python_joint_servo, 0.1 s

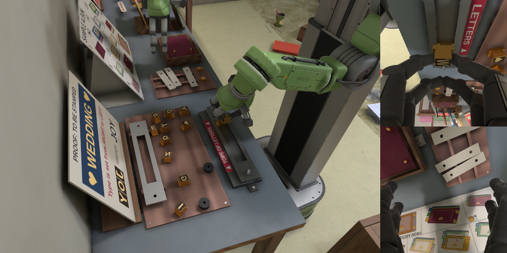R joints 9 -26 81 56 122 145 48, 460 -256 149, -1 0 -100, 42 91 0, 126, tips 18 -74 147, 18 74 147, -18 74 147, -18 -74 147. L joints -1 -18 29 99 85 -142 -120, 386 77 71, -5 -46 -89, 99 -12 0, 16, tips 18 15 146, 18 -17 146, -18 -5 141, -18 5 142. Torso joints 783. Base. Camera 727 585 633, -28 -63 -72, -92 40 1
right.servo_j([0.152, -0.445, 1.413, 0.972, 2.131, 2.530, 0.845])
right.gripper.move(0.126)
right.move_thumb(0.018, -0.074, 0.147)
right.move_index(0.018, 0.074, 0.147)
right.move_middle(-0.018, 0.074, 0.147)
right.move_ring(-0.018, -0.074, 0.147)
left.servo_j([-0.019, -0.306, 0.503, 1.722, 1.479, -2.483, -2.093])
left.gripper.move(0.016)
left.move_thumb(0.018, 0.015, 0.146)
left.move_index(0.018, -0.017, 0.146)
left.move_middle(-0.018, -0.005, 0.141)
left.move_ring(-0.018, 0.005, 0.142)
torso.move(0.783)
base.move(0.000, 0.000, 0.000)

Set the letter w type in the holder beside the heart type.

left.servo_j([-0.023, -0.286, 0.475, 1.710, 1.454, -2.454, -2.129])
left.gripper.move(0.001)
left.move_thumb(0.018, -0.006, 0.136)
left.move_index(0.018, 0.015, 0.129)
left.move_middle(-0.018, 0.013, 0.131)
left.move_ring(-0.018, -0.014, 0.131)
